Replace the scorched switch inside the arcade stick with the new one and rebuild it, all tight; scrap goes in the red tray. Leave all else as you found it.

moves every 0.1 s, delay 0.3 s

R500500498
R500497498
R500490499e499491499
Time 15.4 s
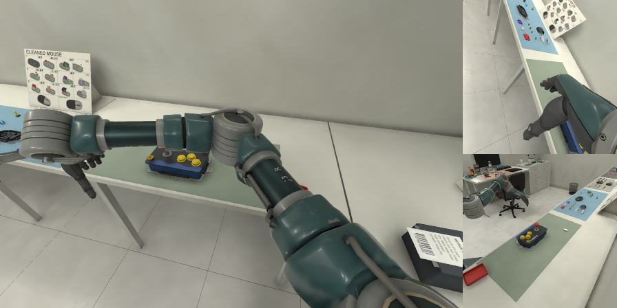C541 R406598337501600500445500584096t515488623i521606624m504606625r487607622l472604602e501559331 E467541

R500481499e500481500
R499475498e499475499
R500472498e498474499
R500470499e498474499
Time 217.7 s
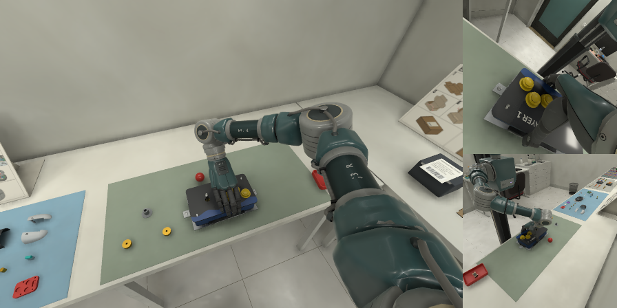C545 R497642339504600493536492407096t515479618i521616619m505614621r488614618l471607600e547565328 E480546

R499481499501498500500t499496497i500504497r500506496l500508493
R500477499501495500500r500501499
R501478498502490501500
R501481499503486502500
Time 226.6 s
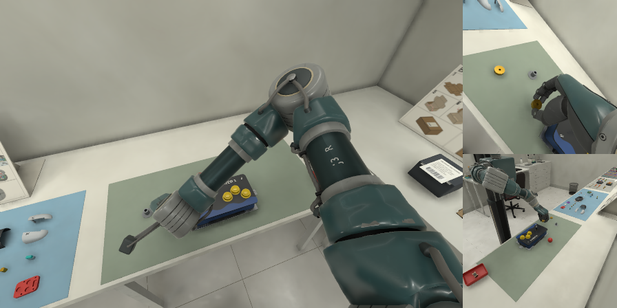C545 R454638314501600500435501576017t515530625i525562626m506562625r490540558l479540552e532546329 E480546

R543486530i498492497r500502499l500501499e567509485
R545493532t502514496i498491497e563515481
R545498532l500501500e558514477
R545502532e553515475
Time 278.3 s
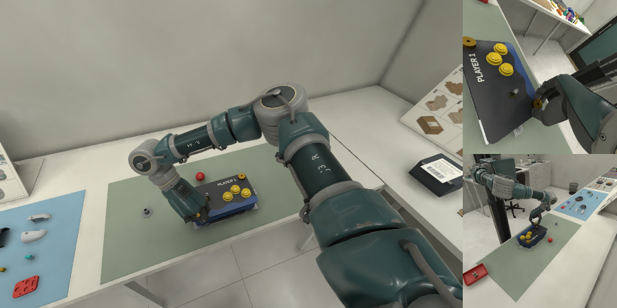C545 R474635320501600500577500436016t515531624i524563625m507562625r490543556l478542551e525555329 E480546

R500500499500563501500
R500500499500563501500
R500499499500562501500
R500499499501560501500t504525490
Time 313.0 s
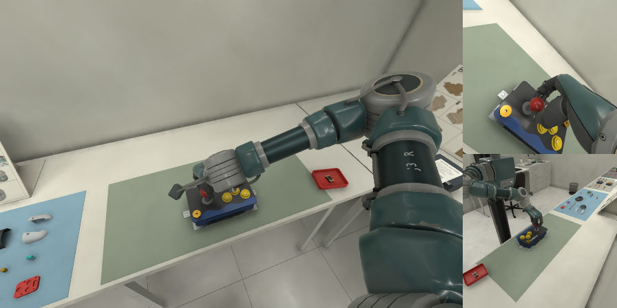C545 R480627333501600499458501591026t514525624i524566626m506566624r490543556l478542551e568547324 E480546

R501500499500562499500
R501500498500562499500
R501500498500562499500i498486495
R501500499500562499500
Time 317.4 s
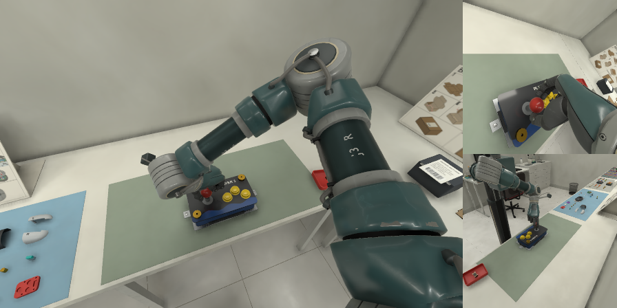C545 R480628333502600499544500590039t514520624i524574626m506574625r490540566l479539559e534537328 E480546

R501500500500441500500t501503500i500496500m500497500e561505485
R499498500500449501500t501505500i500494500m500495500e550506485
R499499500500461501500i500494500e539513488
R499499501500479501500t500504500i500499499m500498500
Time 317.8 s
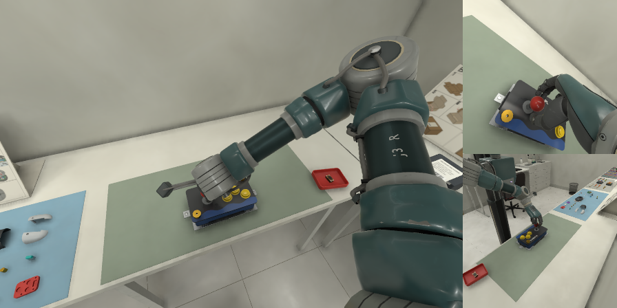C545 R480627333502600499460502592039t514520624i524574626m506573625r490540566l479539559e556536325 E480546

Rt500504500i500500499m500501500
hold
Rt500504499i499496500m500497499
R500500500500500500500t501515496i499491498m500491497r500500498l500501498
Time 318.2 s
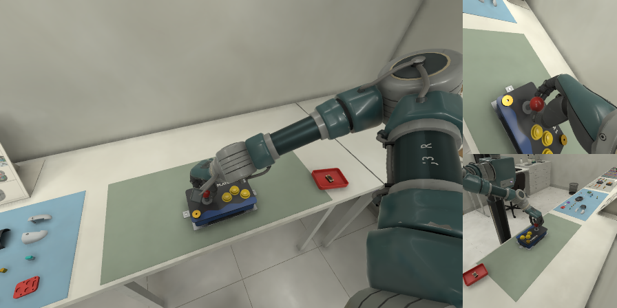C545 R480627333501600500423501564030t515525624i524570625m506570625r490540566l479539559e570538321 E480546

Rt502525492i498486497m500487496r500500497l501500497
R499500499500507500500t503527490i498486496m500487495r500500497l501500497e504512501
R499500499500520500500t502527490i498486496r500500497l501500497e501523504
R500500499500536500500r500500497
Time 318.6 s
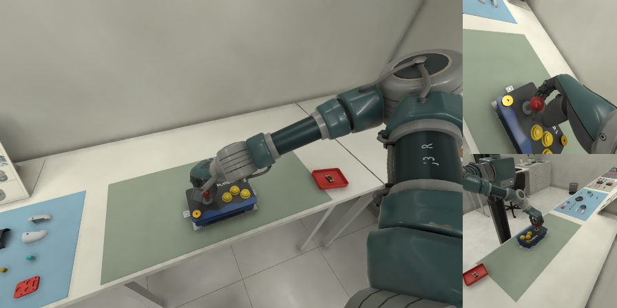C545 R480627333501600500423501564027t515526624i524568625m506568625r490540565l479539558e571538321 E480546

R499500499500550500500m499487496r500500497l500500498e466513516
R499500500500559500500t503526491r500500497l500500498
R499500500501562499500
R500500500501563499500r500501498l500501498e443510512
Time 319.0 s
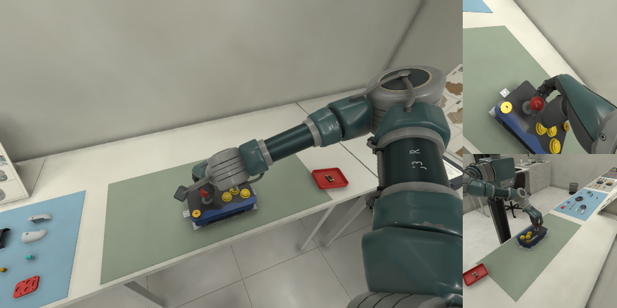C545 R480627333501600499450501586026t515527624i524568625m506568625r490540561l479539555e569545323 E480546

R500500499500562499500e445505507
R500500499500562499500e449488503
R500500499500562499500t503527490r499501499l500501499e453481499
R501500499501563499500e461483497
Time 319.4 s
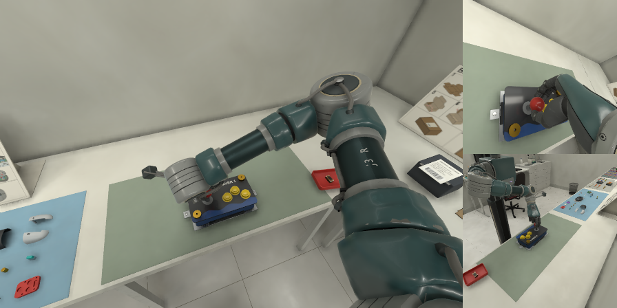C545 R480627333501600499533500594026t515527624i524567625m505567625r491540558l479540552e548550329 E480546

R501500499500563500500e474492497
R501500500500562500500r500501499l500501499
R501500499500562500500e497511501
R501500499500562500500
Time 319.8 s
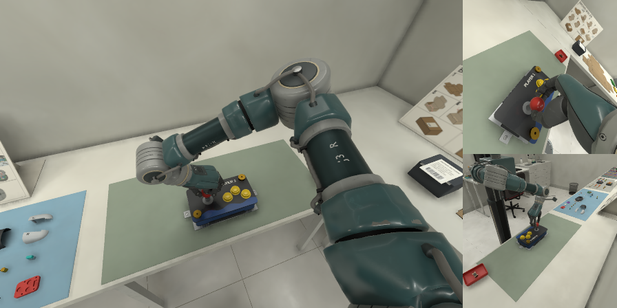C545 R480627333501600500594499534026t515527624i524567625m505567625r490541557l478541551e530545329 E480546

R501500499500562500500
R501500499500562501500
R501500499501562501500
R500500499501563500500
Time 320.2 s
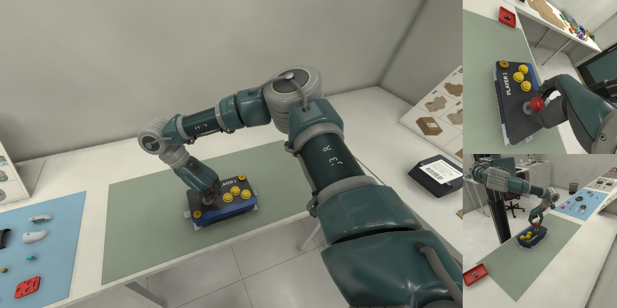C545 R480628333501600500587499450026t515527624i524567625m505567625r490542556l478542551e527547329 E480546

R500500499500563500500
R500500499500563501500
R501500499501562501500
R500500499501562501500
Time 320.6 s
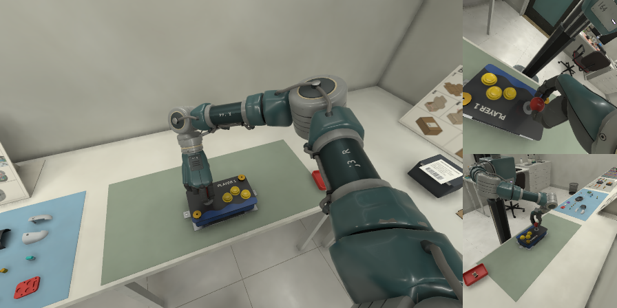C545 R480628333502600500517500401026t514527624i524567625m505567625r490542556l478542550e539552330 E480546

R500500499501562501500
R500500499501557501500
R500499499501546501500e527480487
R500499499501531501500t502514497i499493499m501494498
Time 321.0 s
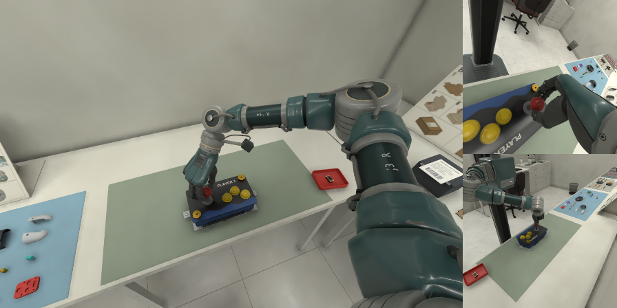C545 R480628333502600500435501424025t514527624i524567625m505567625r490542556l478542550e560552326 E480546

Rt500499500i500499500m500499500
R499500499501497501500i500501500m500501500
R500500499501480500500t500499500i500501500m499501500
R500500500501464500500t500499500i500502500m500502500
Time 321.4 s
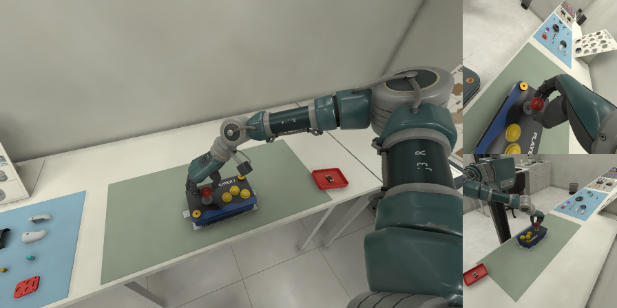C545 R480627333501600499404501471027t514526624i524568625m505568625r490542556l478542550e571545322 E480546

R499500499500450499500t500498500i500502500m500502500
R499500498499442499500t500495500i499505500m501504500r500500503l500499503
R499499498499438500500r500499504
R499499498500438500500t501498500i500502500m501502500r500497504l501498506
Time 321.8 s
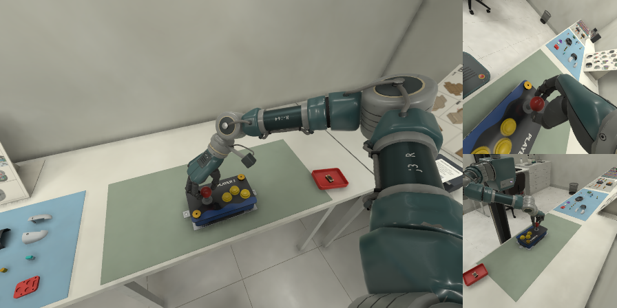C545 R480628333501600501420501440032t514524624i524571626m505570626r490542556l478542550e569548323 E480546

R499500498500438500500i500499500r500499505l500499503
R499500498500438499500r500500504l501498503e448497505
R500499499500437499500r500501503l501499503
R500499500501437499500r500500502
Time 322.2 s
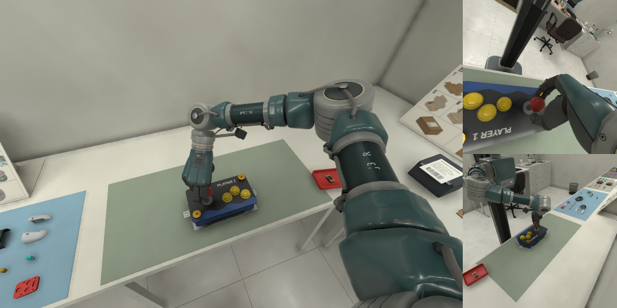C545 R480627333500600500493500400039t515520624i524575626m506574626r490540561l478540555e550553328 E480546

R500499499501438499500r500500502
R500499499501438499500l500500501
R500499499501438500500e486485498
R499499499501438500500
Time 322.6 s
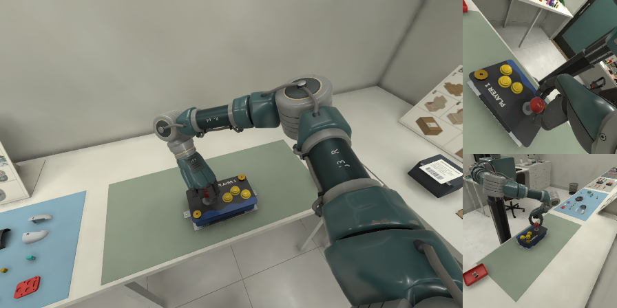C545 R480628333500600499573499431038t515520624i524573626m506574626r490540565l479539559e533552330 E480546

R499500499500438500500
R499500499500438499500
R500499499500439499500e516479498
R500499498500439500500
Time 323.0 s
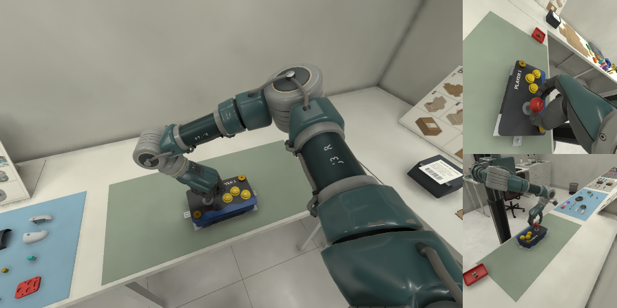C545 R480628333500600499599500512038t515520624i524573626m506574626r490540566l479539559e527547329 E480546

R500500499500439500500
R500500499500438500500
R499500499500438500500e552495494
R499499498500439500500e567510492
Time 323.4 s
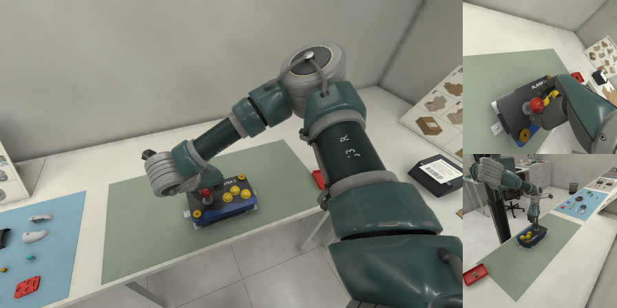C545 R480627333501600499554500584038t515520624i524573626m506574626r490540566l479539559e533538328 E480546

R500499499500439500500
R501499500500444500500t500504501i500494500m500494500e557508484
R499499500500455501500e545511486
R499499500500471501500t500505500i500497500m500494500e531514490
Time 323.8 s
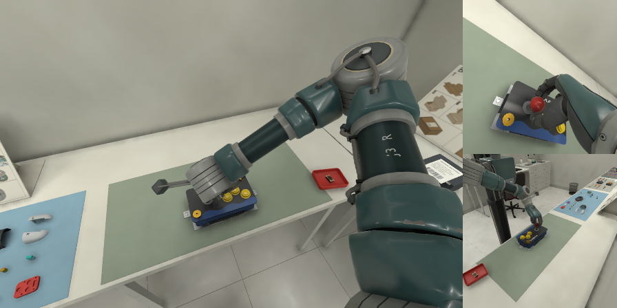C545 R480628332502600499470502595038t515520624i524573626m506574626r490540566l479539559e553536326 E480546

R499500500500486501500t500506499i500501499m500500499
Rt500503499
Rt500510498i499493499m500493498r500500499l500500499
Rt502520494i499487497m500487496r500500497l500500498
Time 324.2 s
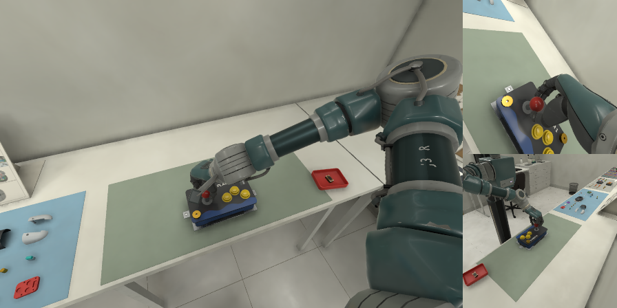C545 R480627332502600500423501564030t515524625i524570626m506569626r490540566l479539559e571540321 E480546

Rt503528490i498484496m500484494l501500497
Rt503529490m500486495r500500497l501501497
Rt501521494i499491498m499490497r500500497
R500500500t501520494m499490497r500500497l501501498
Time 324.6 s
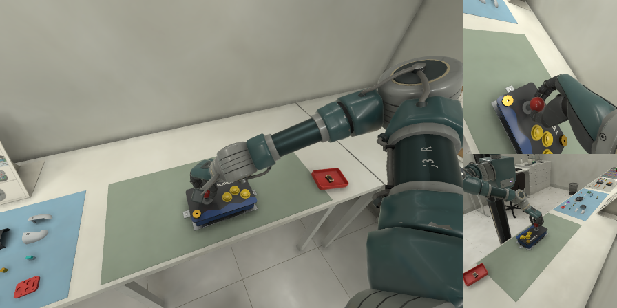C545 R480627333501600500423501563026t516526624i524567625m506568625r490540563l479539557e572541321 E480546

Rr500500497l500500498
Rt501521493i499490497l500500498
Rt501524492i498489497m500488496r500501497l500500498
R499500500500502500500t502528490i498487496m500486494l500501498
R499500499500514500500e500515503
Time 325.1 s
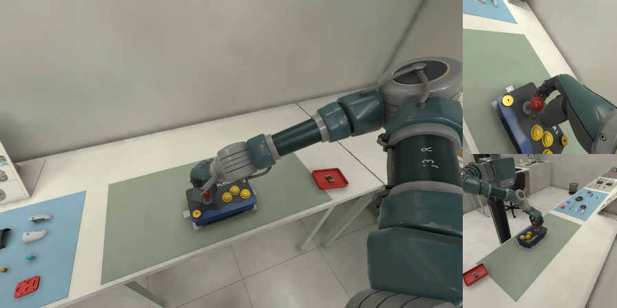C545 R480627333501600500423501564027t516526624i524567625m506568625r490540559l479540554e572541321 E480546

R499500499500528500500m499487495r499501499l500501499
R500501499500544500500t502525492i498489497m499488496r499501499l500501499
R500501500500555499500t501520494i498491498m500491497
R499501500500561499500t501522493i498490497m500489496r500501499e448512518
R500500500501562499500t502526492i498488497m500488496e441509514
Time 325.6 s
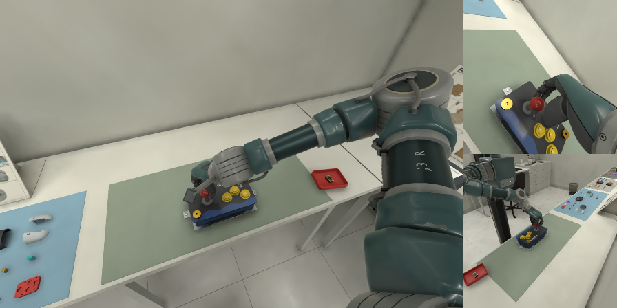C545 R480628333501600499436501577026t515526624i524567625m506567625r490541557l479541552e570546322 E480546

R500500499501562499500t503529490i499487496m499487495e445509510
R500501499500562499500e444494505
R500501499500562499500e447479501
R500500499501562499500i498488497e456479498
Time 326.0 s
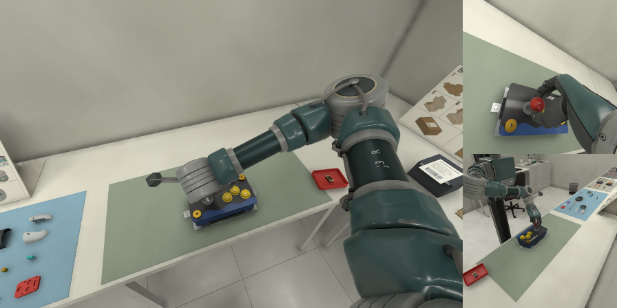C545 R480627333501600499512501599026t515526624i523567625m506567625r490542556l478542551e551550329 E480546

R500500499500563500500e467489497
R500500499500563500500
R500500499500562500500
R500500499500562500500
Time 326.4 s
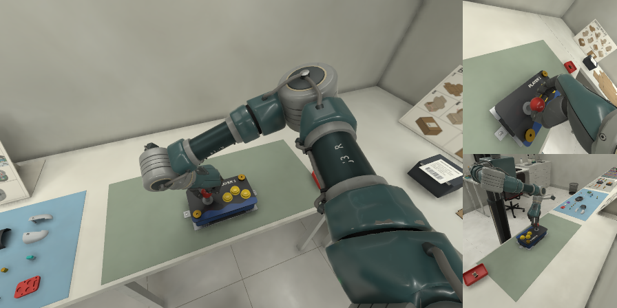C545 R480628334501600499584499555026t514526624i524566625m506567625r490543556l478542551e531546329 E480546

R500500499500562500500
R500500499501562500500
R500500499501561500500
R500500499501561501500
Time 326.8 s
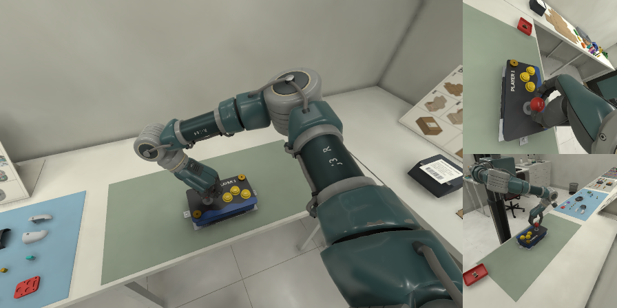C545 R480628333501600499595499469026t515526624i524566625m506567625r490543556l478542551e528550329 E480546

R500501499500562501500
R500501499501562501500
R500500499501562500500e552500492
R500500499501562500500
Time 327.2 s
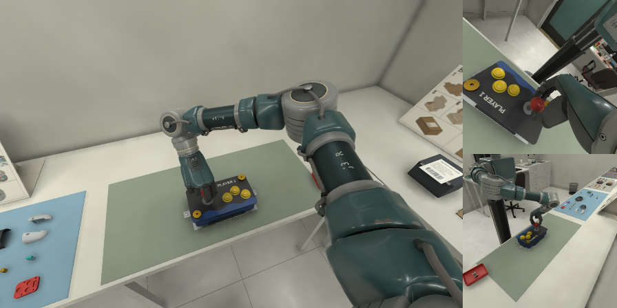C545 R480628333501600500538500407026t514526624i524567625m505567625r490543556l478542551e538555330 E480546

R500501499501562501500
R500500499501560501500t504528490i497487495e547487483
R499500499501551501500
R499500499501538501500t503521494i498489497m500490497
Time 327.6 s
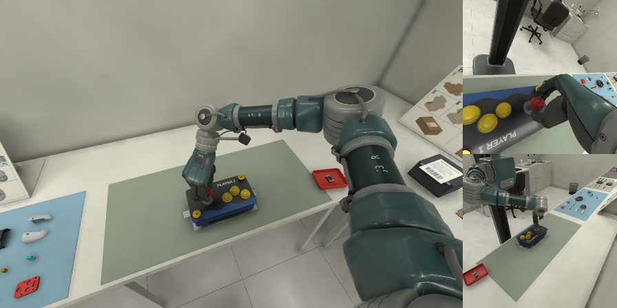C545 R480628333502600500453501412026t514526624i524567625m505568625r490543556l478542551e558555327 E480546

R499500499501521501500t501507498i500496499m500497499
R499500499501506500500t499500500i501500500m500501500
R499500500501488499500t499499500i501501500m500501500
R499500500501472499500t499499500i500501500m500502500
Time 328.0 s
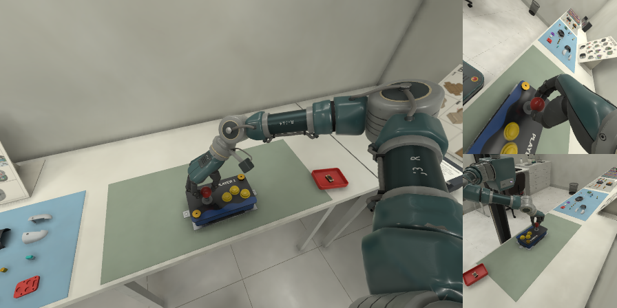C545 R480628333501600499406500465026t515526624i523567625m505568625r490543556l478542551e572549322 E480546

R500501499500456500500t499498500i500502500m500502500
R500500498499445500500t500495500i500504500m500505500r500499501l500499501
R499499498499439500500i499504500m500503500r500497503
R498499498500437500500t501498500i499502500m501502500r500498506l501498505
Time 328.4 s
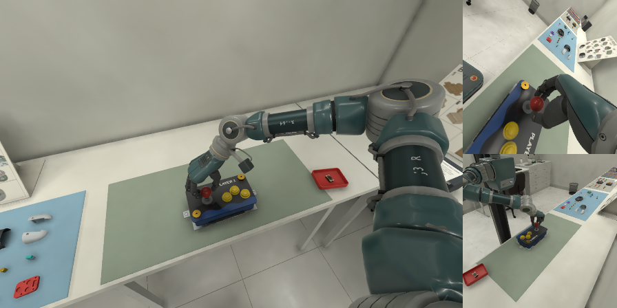C545 R480628334501600500411501455030t515524624i524570625m505569625r490543556l478542551e571550323 E480546

R499499497500437500500l501499504
R500499498500438499500r500500503e448497507
R500500498501438499500r500500502l501499503
R499500499501438499500r500500502
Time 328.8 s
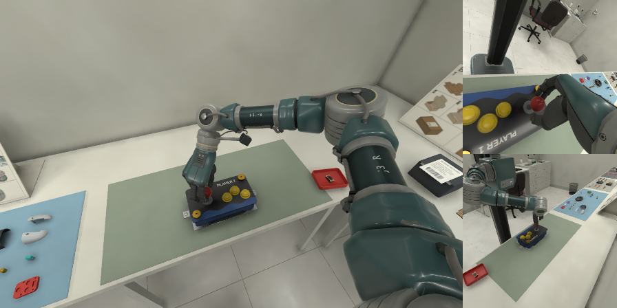C545 R480628333500600500472500404039t515520624i524574625m506573625r490540559l478540553e553556328 E480546

R499499499501438499500r500500502l500499502e463485499
R499499499501438499500r500500502l500500502e469476497
R500499499501437499500r500500502
R500500499500438499500
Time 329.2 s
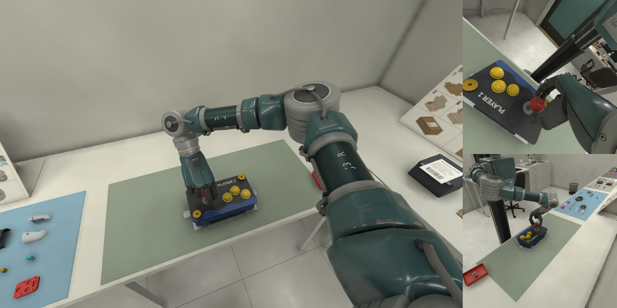C545 R480628333500600499556500417039t515520624i523574625m506574625r490540563l479539557e535554330 E480546

R500499499500438499500e497482498
R500500499500438500500
R500499498500438500500
R500500498500439500500e522487499
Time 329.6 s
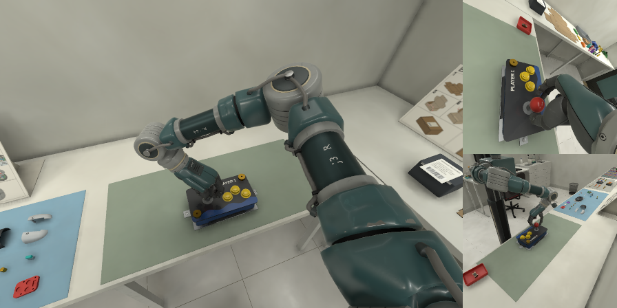C545 R480627333501600499600499490039t515520624i523574625m506574625r490540566l479539559e527546329 E480546

R499499499500439500500
R499499499500439500500
R499499499500438500500
R500500498500438500500e559502493
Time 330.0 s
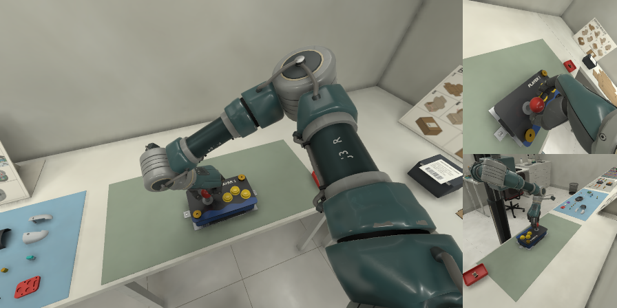C545 R480628333501600499571500571039t515520624i523574625m506574625r490540566l479539559e531539328 E480546

R500499499500439500500e567509490
R501500500500441500500t500503500i500498500m500497500
R500499500500449501500t500505500i500496500m500495500e549506485
R499499500500461501500i500496500m500495500e538512487
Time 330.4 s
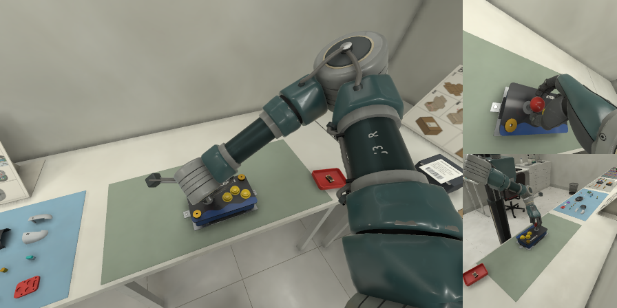C545 R480628333502600499491501600039t515520624i523574625m506574625r490540566l479539559e549535327 E480546

R499499501500479501500t500504500i500496500m500498500
R499500500500492501500t500504500i500501500m500501500
Rt500501500i500501500m500501500
Rt500509498i500495499m500494498r500500499l500501499
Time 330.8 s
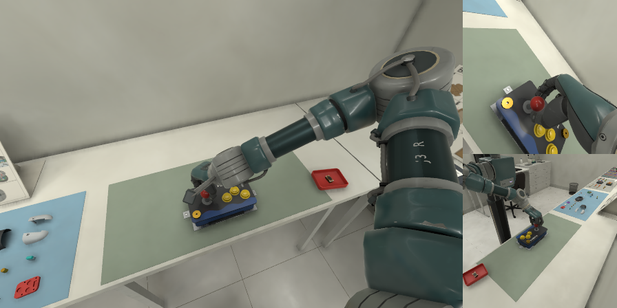C545 R480628333502600500427502569031t515524624i524571625m506570626r490540566l479539559e569538322 E480546

R499500500500503500500t502520494i499489497m500488496r500500497l500500498e504506500
R499500500500513500500t503527490i498485496m499485494l501500497e504518502
R499499499500525500500t503527490m499487495r500500497l501501497
R499499499500538500500r500500497l501501497
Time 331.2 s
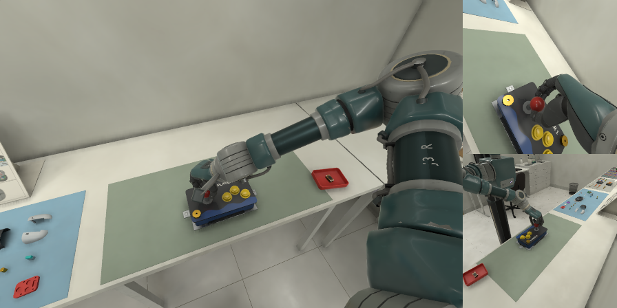C545 R480628333501600500422501563029t515526624i524570625m506569625r490540566l479539559e571539321 E480546

R499499499501548500500r500500497
R499499500501554499500r500500497l500500498
R499499500500555499500e450507515
R500499500500555499500t503527491r500501497l500500498e450505511
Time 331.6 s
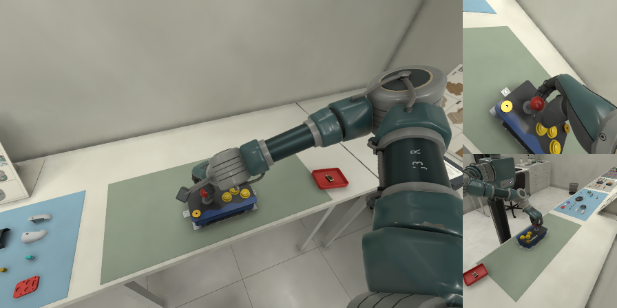C545 R480628333501600499446502584026t515527624i523569625m506567625r490540562l479540555e568545323 E480546

R500499500501555499500
R500499499501555499500e455499504
R500500499500555499500m500488496r500501499l500501499e456483501
R500499499500555499500e460478498
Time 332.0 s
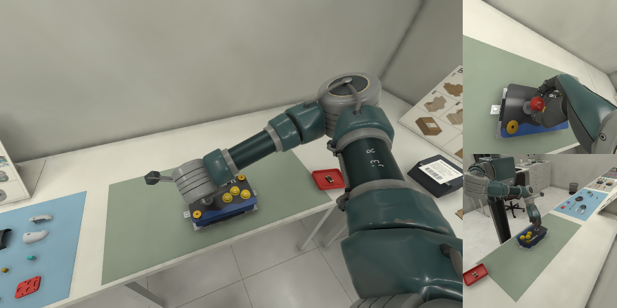C545 R480629333501600499519501598026t515527624i523568625m506567625r490540559l479540553e549550329 E480546

R500499499500555499500e466482496
R500499499501555500500r499501499l500501499e477492497
R500499499501553500500
R500499499500545500500
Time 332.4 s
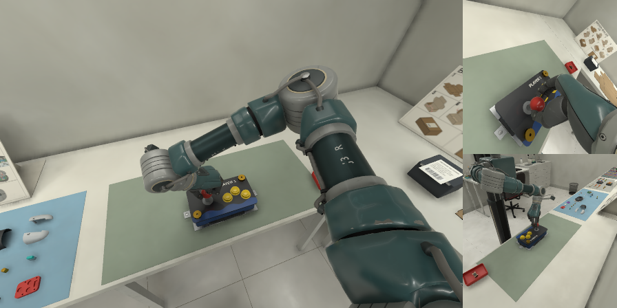C545 R480628333501600499582500557026t515527624i523568625m506567625r490541557l479541552e532547329 E480546

R500499499500534500500
R501499499500519500500
R501499499500507500500
hold
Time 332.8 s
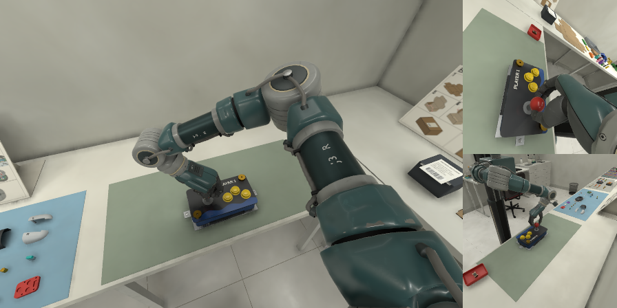C545 R480628333501600500599499488026t515527624i523568625m506567625r490542556l478542551e526546329 E480546

hold
R500499499500506500500
R500499499500512500500
R500499499500515500500
